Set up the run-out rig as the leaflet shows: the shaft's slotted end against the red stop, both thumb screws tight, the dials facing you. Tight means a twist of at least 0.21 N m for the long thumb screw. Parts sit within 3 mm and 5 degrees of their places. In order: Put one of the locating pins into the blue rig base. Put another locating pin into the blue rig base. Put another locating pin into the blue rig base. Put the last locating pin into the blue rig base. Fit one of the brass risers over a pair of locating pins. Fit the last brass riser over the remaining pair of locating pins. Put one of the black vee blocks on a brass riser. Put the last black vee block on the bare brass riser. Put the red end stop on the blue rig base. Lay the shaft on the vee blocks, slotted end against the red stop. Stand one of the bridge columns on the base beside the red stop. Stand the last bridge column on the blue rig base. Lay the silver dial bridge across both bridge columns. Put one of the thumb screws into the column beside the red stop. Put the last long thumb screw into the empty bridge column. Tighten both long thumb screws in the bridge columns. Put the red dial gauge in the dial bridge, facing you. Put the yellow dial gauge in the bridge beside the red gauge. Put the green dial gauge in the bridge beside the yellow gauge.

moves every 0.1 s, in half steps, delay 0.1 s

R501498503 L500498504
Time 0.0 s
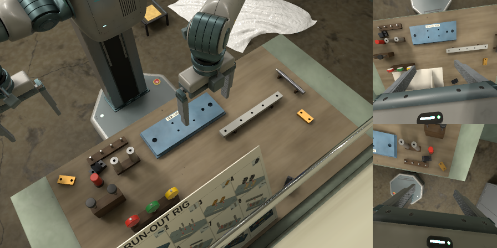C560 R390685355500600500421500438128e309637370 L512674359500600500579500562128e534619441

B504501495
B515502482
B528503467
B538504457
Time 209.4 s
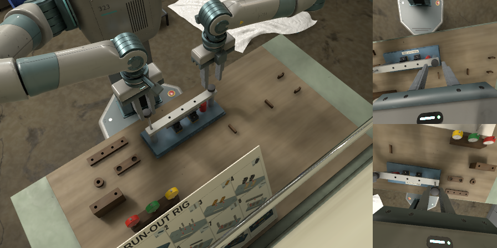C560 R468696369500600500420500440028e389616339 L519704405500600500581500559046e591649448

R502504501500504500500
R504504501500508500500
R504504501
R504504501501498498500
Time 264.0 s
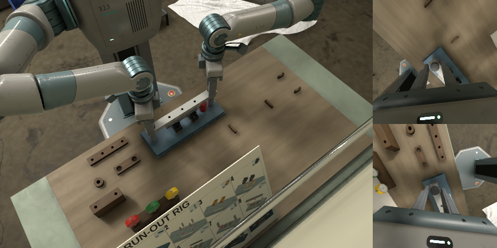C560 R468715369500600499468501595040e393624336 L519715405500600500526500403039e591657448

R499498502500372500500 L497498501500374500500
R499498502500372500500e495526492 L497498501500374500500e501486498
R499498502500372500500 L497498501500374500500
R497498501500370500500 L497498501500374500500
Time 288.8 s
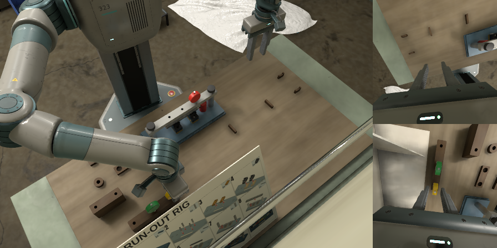C560 R486725317500600500441500581038e404640333 L559705435500600500411500454043e600657506

R497522501
Re506504500
R497504501
hold
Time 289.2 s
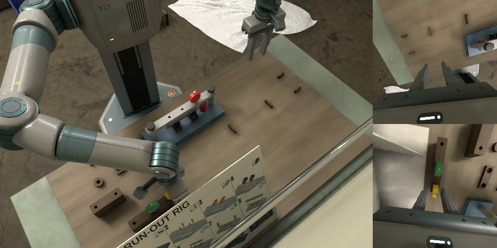C560 R486728316500600500441500581038e405641333 L559705435500600500411500454043e600657506

hold
R497498501
R497498501500500500470
hold
hold
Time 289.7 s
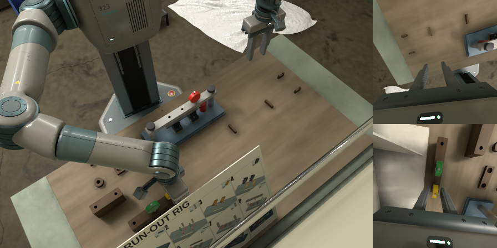C560 R486728317500600500441500581015e405641333 L559705435500600500411500454043e600657506

hold
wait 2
R497486501
R497474501
R497456501
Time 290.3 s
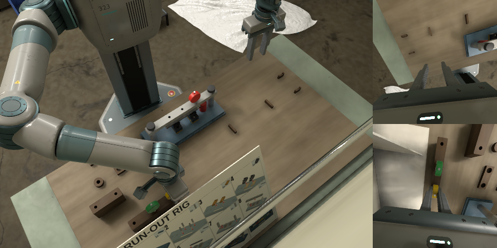C560 R486727317500600500441500581015e404640333 L559705435500600500411500454043e600657506

R497448501
R498442499
R497442501
R499442508
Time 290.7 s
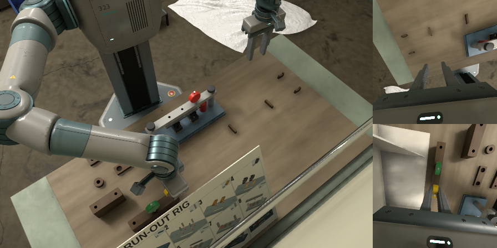C560 R486717316500600500441500581015e404635334 L559705435500600500411500454043e600657506

R499444519
R503450548
R506452575e502460511
R507454599
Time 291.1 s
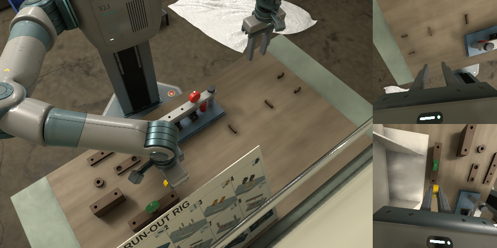C560 R487708324500600500441500581015e403629335 L559705435500600500411500454043e600657506

R508454608
R510454615
R510454615
R508454614e522456521
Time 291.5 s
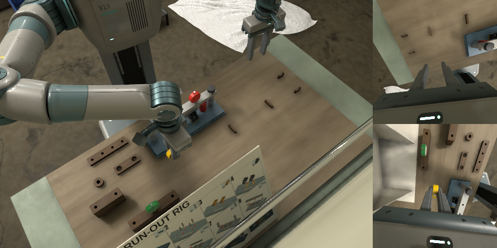C560 R489700344500600499441501581015e405621338 L559705435500600500411500454043e600657506

R508454614e525454525
R510454615
R510454615
R510454615
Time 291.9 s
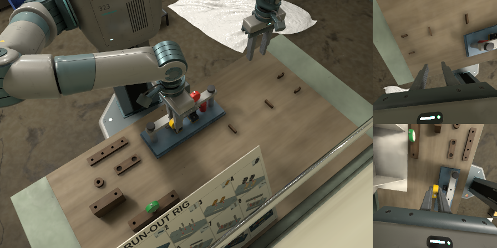C560 R491692365500600499441501581015e410612343 L559705435500600500411500454043e600657506

R509460611
R507480599
R505506583e539484521
R503536555
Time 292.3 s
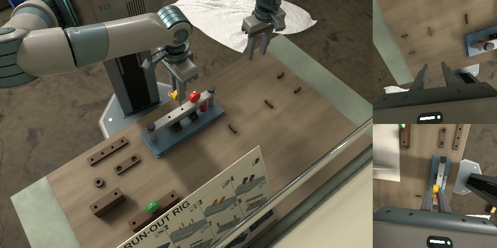C560 R493688383500600499441500581015e417606349 L559705435500600500411500454043e600657506

R499554530
R498556510
R497546503
R497532501
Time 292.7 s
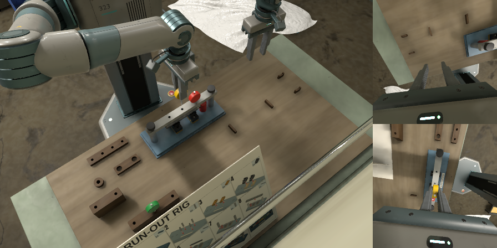C560 R494698387499600500441500581015e421610348 L559705435500600500411500454043e600657506

R497520501
R497510501
R497504501
hold
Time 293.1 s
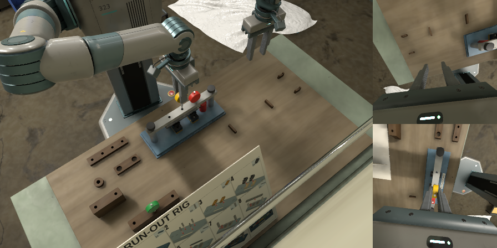C560 R494701387500600500441500581015e422611347 L559705435500600500411500454043e600657506

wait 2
R496500500
R496502500
R496506500
R497508501
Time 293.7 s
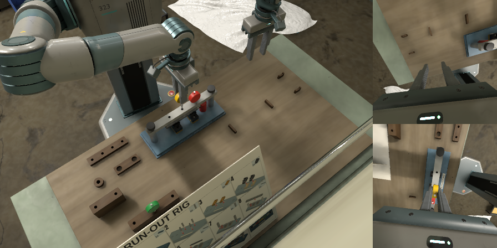C560 R494701387500600500441500581015e422612347 L559705435500600500411500454043e600657506

R497510501
R497510501
R497512501
R497512501
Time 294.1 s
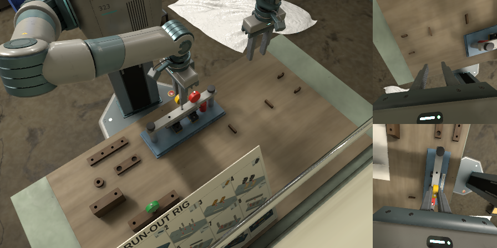C560 R493703387500600500441500581015e422613347 L559705435500600500411500454043e600657506

R497512501
R497510501
R497510501
R497510501
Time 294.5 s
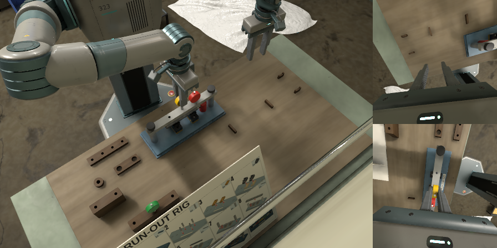C560 R494706387500600500441500581015e423615346 L559705435500600500411500454043e600657506

R497510501
R498510499e504502500
R498512499
R497512501
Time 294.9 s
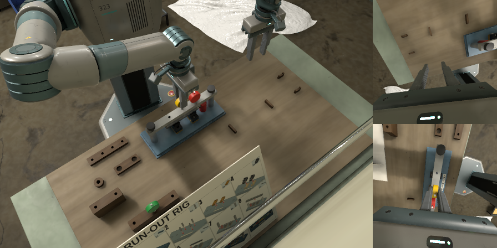C560 R494708387500600500441500581015e423615346 L559705435500600500411500454043e600657506

R497512501
R497510501
R497510501
R497510501
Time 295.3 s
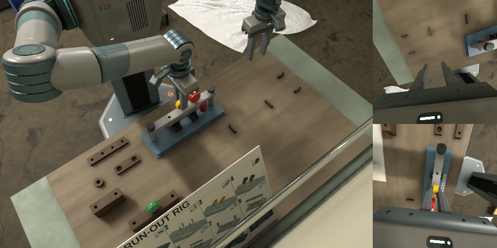C560 R494711387500600500441500581015e424616346 L559705435500600500411500454043e600657506

R497510501
R496508500
R496506500
hold
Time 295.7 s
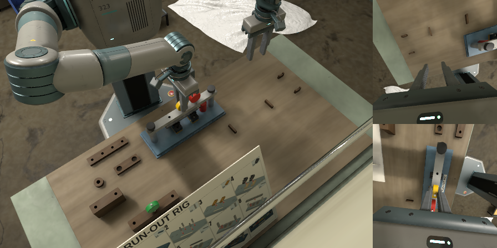C560 R494712387500600500441500581015e424617345 L559705435500600500411500454043e600657506

hold
R497498501500500500500
hold
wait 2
R497498501500500500516
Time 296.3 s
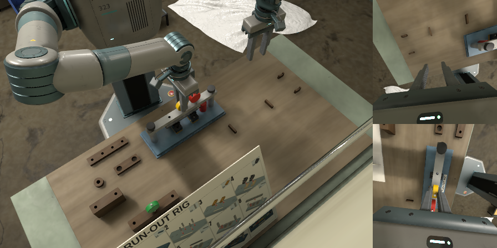C560 R494712387500600500441500581015e425617346 L559705435500600500411500454043e600657506

hold
hold
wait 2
R497492501
R496482500
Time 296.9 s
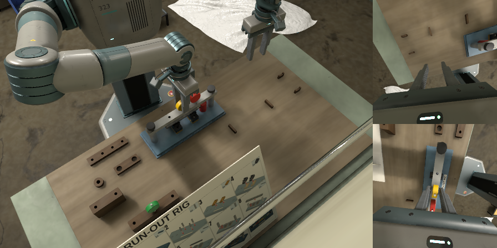C560 R494712387500600500441500581031e425617346 L559705435500600500411500454043e600657506

R496462500
R496444500
R496432494
R493432485
